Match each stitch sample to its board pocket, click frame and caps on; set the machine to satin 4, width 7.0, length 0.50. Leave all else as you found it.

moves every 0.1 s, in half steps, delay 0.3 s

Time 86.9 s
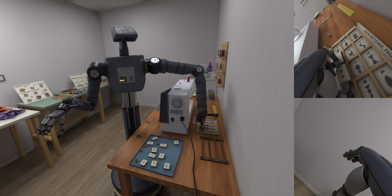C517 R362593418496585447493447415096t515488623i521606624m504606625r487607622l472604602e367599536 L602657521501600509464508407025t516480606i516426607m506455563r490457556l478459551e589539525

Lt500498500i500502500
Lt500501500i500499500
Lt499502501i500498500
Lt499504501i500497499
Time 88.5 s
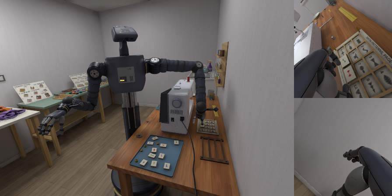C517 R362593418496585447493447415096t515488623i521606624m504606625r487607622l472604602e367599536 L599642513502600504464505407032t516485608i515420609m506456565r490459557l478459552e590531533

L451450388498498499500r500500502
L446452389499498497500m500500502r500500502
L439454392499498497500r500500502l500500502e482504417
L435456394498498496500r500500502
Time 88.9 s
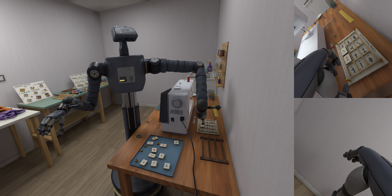C517 R362593418496585447493447415096t515488623i521606624m504606625r487607622l472604602e367599536 L592632492502600504464505407032t516485608i515421609m506456572r490459562l478460556e589533525

L430460398498498496500r500500502
L421466404498496496500l501500501
L408478414497496493500r500501501
L396494428495494492500
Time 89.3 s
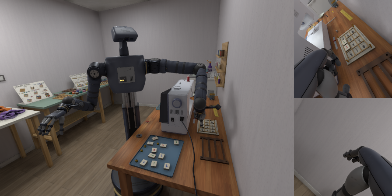C517 R362593418496585447493447415096t515488623i521606624m504606625r487607622l472604602e367599536 L578621466505600503466505406032t516485608i516421609m506456574r490459565l478460558e584535503

L386516452494494491500
L380534472493494488500l500501501
L380548494493492488500e441536440
L383556508495492490500
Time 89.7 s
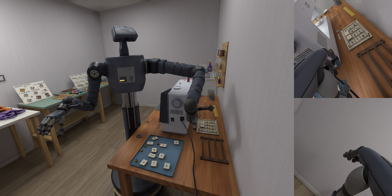C517 R362593418495585447493447415096t515488623i521606624m504606625r487607622l472604602e367599536 L561617451509600501469504405032t516485608i516421609m506456574r490460566l479460559e577537489

L385560516495492490500
L385562516495492490500
L384560513495494490500
L385560516495494490500
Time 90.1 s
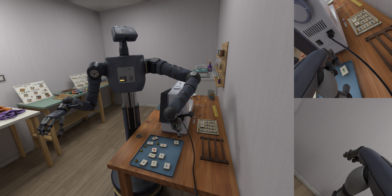C517 R362593418496585447493447415096t515488623i521606624m504606625r487607622l472604602e367599536 L533628448519598498475503403032t516485608i516421609m506456574r490460566l479461560e560548474

L390558515495494490500
L403558514495494492500
L435556508496496495500
L468552505
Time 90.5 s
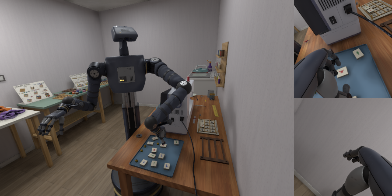C517 R362593418496585447493447415096t515488623i521606624m504606625r487607622l472604602e367599536 L512639451526596496480501402032t516485608i516421609m506456574r490460566l479461560e546557467

L489532502500498500500
hold
hold
hold
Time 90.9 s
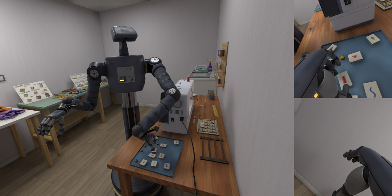C517 R362594418496585447493447415096t515488623i521606624m504606625r487607622l472604602e367599536 L497651452531595495483500401032t516485608i516421609m506456574r490460566l479461560e531567465

L499516497499500502500
L498530496
L498530499
L499520502
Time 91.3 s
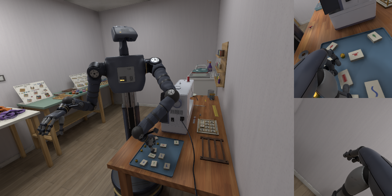C517 R362593418496585447493447415096t515488623i521606624m504606625r487607622l472604602e367599536 L497654452531595495484500401032t516485608i516421609m506456574r490460566l479461560e529568466

L500510500
hold
L502508501t497501501
Lt497502502
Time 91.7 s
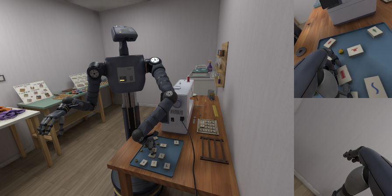C517 R362593418496585447493447415096t515488623i521606624m504606625r487607622l472604602e367599536 L496658452531595494484499401031t518485607i516421609m506456574r490460566l479461560e527570466

hold
Lt496503502
Lt498497499i501504498
Lt499496499
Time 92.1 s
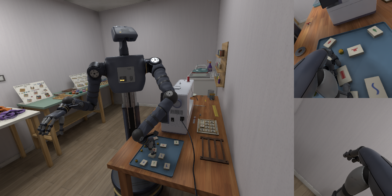C517 R362593418496585447493447415096t515488623i521606624m504606625r487607622l472604602e367599536 L496658452531595494484499401031t518484608i516421609m506456574r490460566l479461560e527570467

Li501504499
Li500501500
L502506501t498497499i500503499r500500499l500499499
Lt499494499i501505499m500500497r500500497l501500498
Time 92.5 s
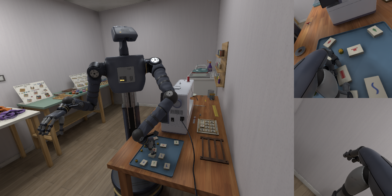C517 R362593418496585447493447415096t515488623i521606624m504606625r487607622l472604602e367599536 L496658452530595494484499401027t518482607i516425607m506456574r490460566l479461560e527570467

Lt499491499i501508498l501500497
Lm500500497r500500497l501500497
L501498503t499491498m500500497r500500497
L502476501m500500497r500500497l501500497
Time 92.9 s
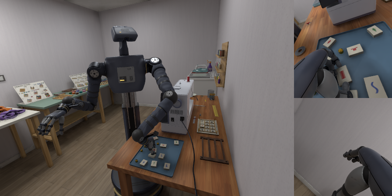C517 R362593418496585447493447415096t515488623i521606624m504606625r487607622l472604602e367599536 L496658452530595494484499401025t518481606i517427607m506456572r490460564l479461558e527570466

L512450500t500492498i501506498m500500497r500500497
L533428500500502500500t500495499i500504499m500500497r500500497l500500498
L561422501500504500500t500496499m500500497r500499498l500499498
L587424501500506500500t501495499m500500497
